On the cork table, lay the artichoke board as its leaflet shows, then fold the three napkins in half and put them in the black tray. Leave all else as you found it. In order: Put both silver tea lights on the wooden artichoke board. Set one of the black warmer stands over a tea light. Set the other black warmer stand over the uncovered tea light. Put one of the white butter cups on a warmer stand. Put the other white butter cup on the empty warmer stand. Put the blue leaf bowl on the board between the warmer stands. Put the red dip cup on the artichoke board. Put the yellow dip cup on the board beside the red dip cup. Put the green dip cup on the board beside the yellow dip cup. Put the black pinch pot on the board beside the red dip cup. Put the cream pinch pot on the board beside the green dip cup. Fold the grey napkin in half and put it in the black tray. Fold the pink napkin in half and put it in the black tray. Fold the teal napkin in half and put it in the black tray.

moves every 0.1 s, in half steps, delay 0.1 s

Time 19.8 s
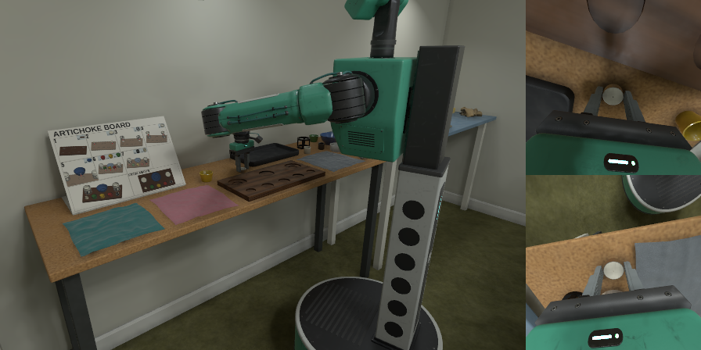C520 R627625657500600500423500436040e705522644 L478626610500600500432500427040e464552520

hold
R502502498500500500496 L500502498500500500496
hold
R500502498500500500496
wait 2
R500486498 L502494498
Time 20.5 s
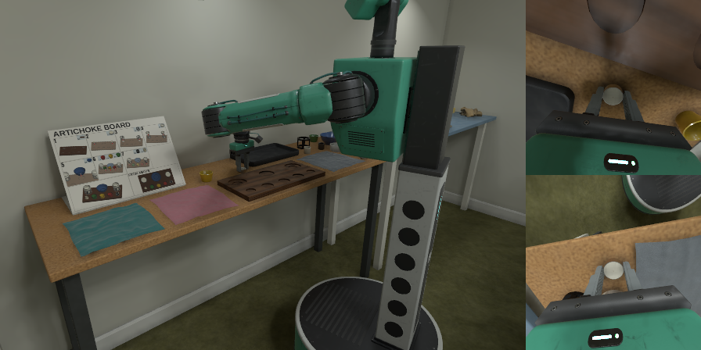C520 R627625657500600500423500436037e705522644 L478626610500600500432500427037e464552520

R500470498e515500479 L502486498
R495450495 L499478496
R486440490 L499474496e496480503
R462440480500498500500 L501468496e494472501
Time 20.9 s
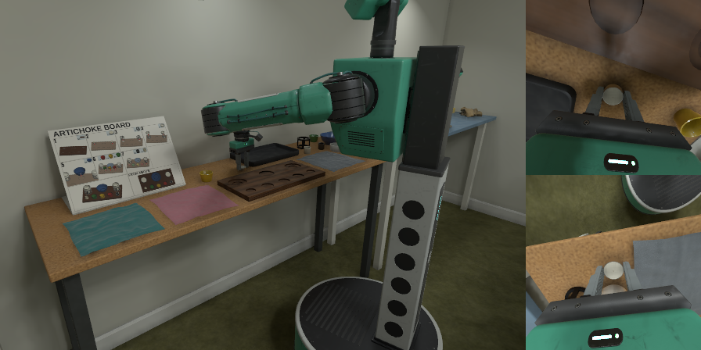C520 R626620657500600500423500436037e707521641 L478624610500600500432500427037e464551520

R437452471500496500500 L501462496e493472495
R418472464 L500458488
R409490460500496500500 L497458478
R406500458500496500500 L496466464
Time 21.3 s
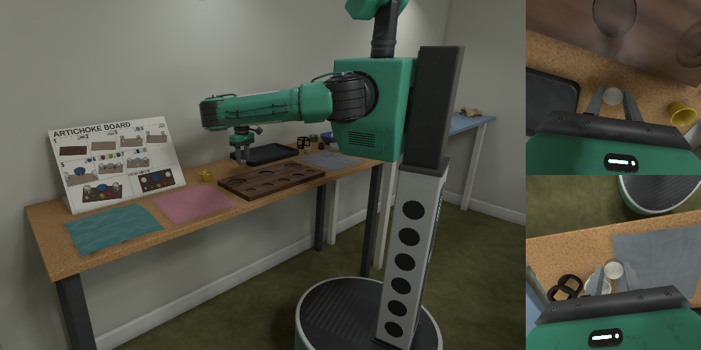C520 R613609651500600500424500435037e699526652 L478615609500600500432500427037e461545517

R406502458500496500500 L499474452
R406500456500496502500 L497486442
R408500454500496502500 L496496438
R408500456500496500500 L498502438
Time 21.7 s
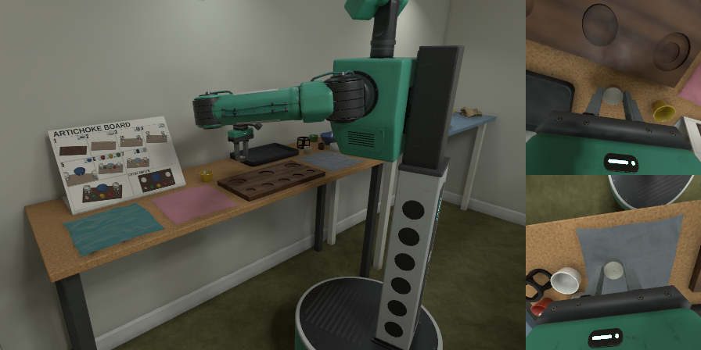C520 R596609643500600500426500433037e682531667 L477610601500600500432500427037e459543510

R408500458500496500500e370524563 L499502439
R408500458500496500500 L497502440
R408500458500496502500 L497502440e490486449
R408500456500496502500 L497502440e492488447
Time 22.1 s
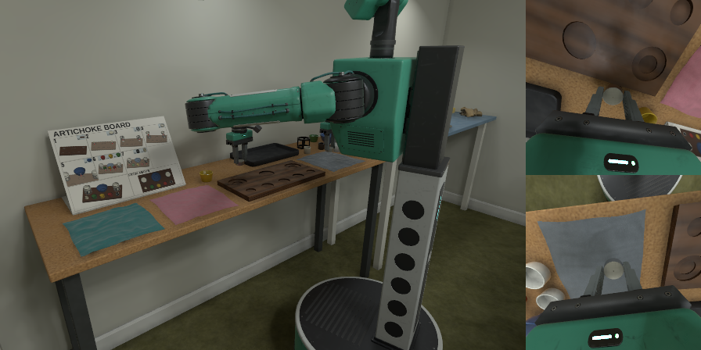C520 R576609635500600500428500430037e656537680 L476610588500600500432500427037e456543498

R408500456500496502500 L497500440
R406500456500496500500 L499504441
R408500458500496500500 L498504448
R411502459 L499508454
